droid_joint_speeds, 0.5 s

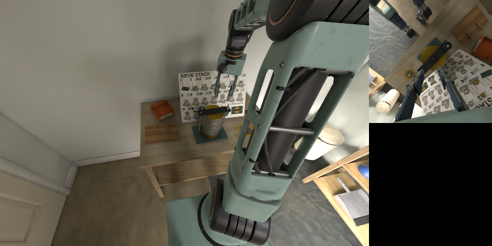R joints 25 16 9 98 -3 66 16, 474 -144 282, 0 -1 -100, 52 86 -1, 43. Torso joints 341. Base. Head -10 50. Camera -4 122 693, 63 -11 -77, -17 -98 0

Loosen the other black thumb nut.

[-0.34, -0.08, 0.00, 0.26, 0.02, -0.17, 1.15, 0.69, 0.000, 0.000, 0.000, 0.000, 0.00, 0.00]
